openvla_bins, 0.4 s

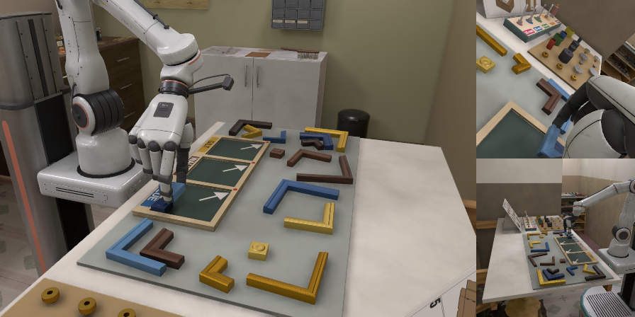R -136 60 817, 0 92 39, -23 38 -90, 31, tips 21 31 176, 21 102 178, 9 64 89, -14 61 80, -31 59 72. Base. Camera 472, 0 -91 -42

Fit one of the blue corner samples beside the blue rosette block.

128 133 130 128 128 128 30 128 128 128 128 129 128 128 128 128 128 128 128 128 128 128 128 128 128
